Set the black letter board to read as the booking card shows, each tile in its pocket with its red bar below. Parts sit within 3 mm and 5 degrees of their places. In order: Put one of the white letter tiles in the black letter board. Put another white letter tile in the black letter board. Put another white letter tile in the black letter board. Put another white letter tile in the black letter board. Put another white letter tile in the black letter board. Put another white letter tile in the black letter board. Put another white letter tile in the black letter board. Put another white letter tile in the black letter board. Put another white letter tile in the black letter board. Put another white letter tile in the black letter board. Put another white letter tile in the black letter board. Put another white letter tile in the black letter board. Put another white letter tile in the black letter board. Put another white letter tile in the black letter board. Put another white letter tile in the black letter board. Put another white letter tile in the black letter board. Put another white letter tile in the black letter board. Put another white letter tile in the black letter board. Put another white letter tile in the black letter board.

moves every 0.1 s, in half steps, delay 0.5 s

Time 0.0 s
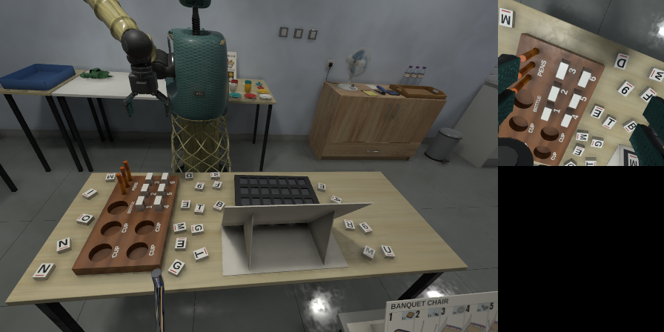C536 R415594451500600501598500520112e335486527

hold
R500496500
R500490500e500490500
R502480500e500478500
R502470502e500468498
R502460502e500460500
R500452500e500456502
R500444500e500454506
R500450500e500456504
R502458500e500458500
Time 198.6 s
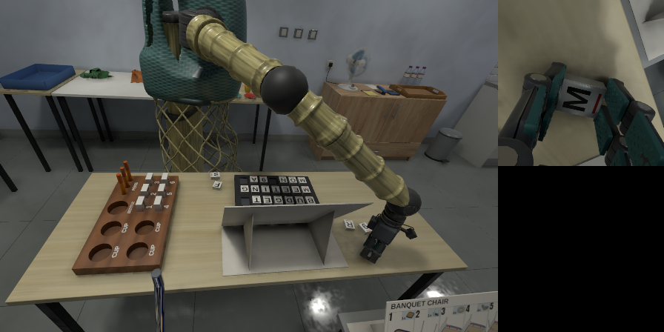C536 R619667369495600494441492420041e525542394

R465434594504540496500e450442471
R455446608506548494500e444448471
R447454611508552494500e448454475
R441462613508556498500e456460482
R437464613504558500500e462464486
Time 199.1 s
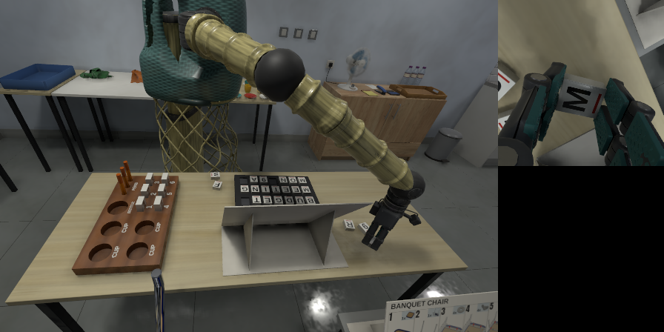C536 R618653375495600494434492425041e520532390

R429470609502558502500e466472488
R421472605502560502500e464476488
R413480599502562502500e464484488
R407486593502564502500e462486488
R401494585502564502500e458496486
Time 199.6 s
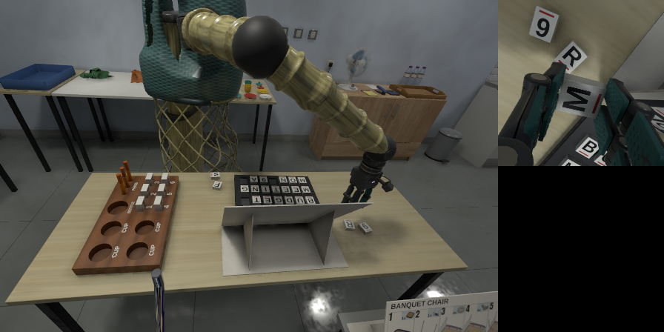C536 R605640403499600499407499463041e507518384

R395502579502564502500e454506483
R387508571502564502500e450516483
R383514563500564502500e446518481
R381522553500562500500e440528481
R380526545500562500500e432538481
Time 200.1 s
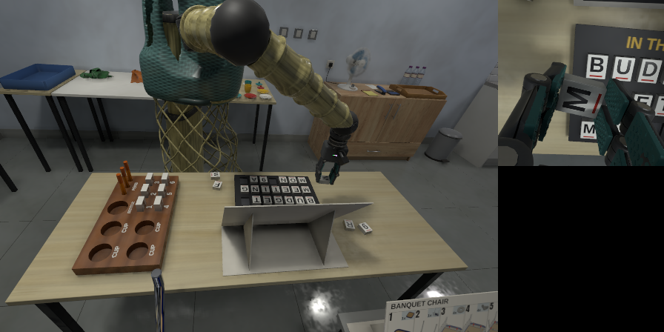C536 R583634430499600499402499519041e497511380

R378532537502560502500
R378534531504556502500
R382538523506554502500
R386540517508550502500e398546489
R396540511508544502500e394540495
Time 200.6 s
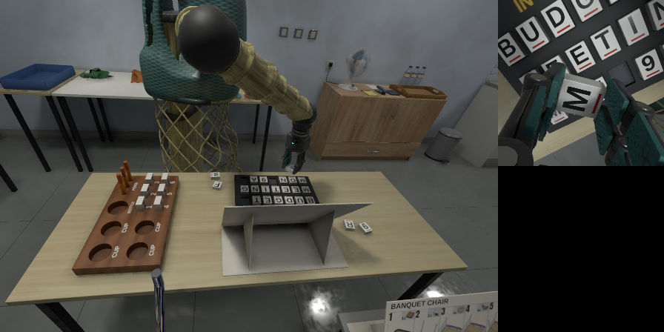C536 R553637447499600499429500571041e482515375

R410540507506538502500e412534501
R432542505504528502500
R454544503502520502500
R476540502500510502500
R492532502500504502500
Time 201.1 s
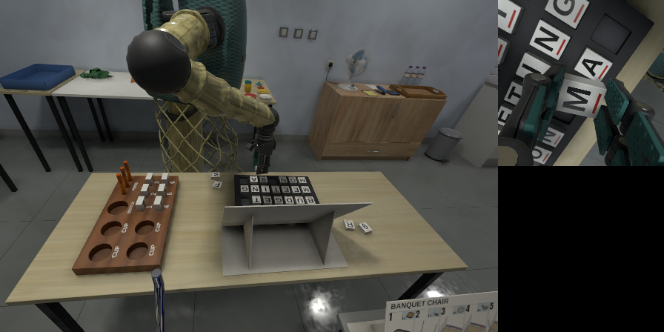C536 R521647453499600504472496596041e459527372

R498518500
hold
hold
hold
R500502502
